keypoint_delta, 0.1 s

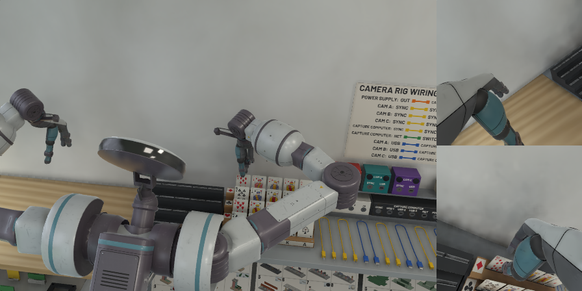R 141 935 1705, 4 98 -17, 33 15 93, 13, tips 21 35 153, 23 82 155, 9 54 92. L -562 812 1586, 0 100 0, -20 0 -98, 119, tips 21 14 152, 30 -130 154, 6 -130 154. Camera 1117, 2 44 90, 100 -4 0

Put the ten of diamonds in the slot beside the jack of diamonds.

R500457504499499496502501504t500499500i500501500m499500501 L500500500
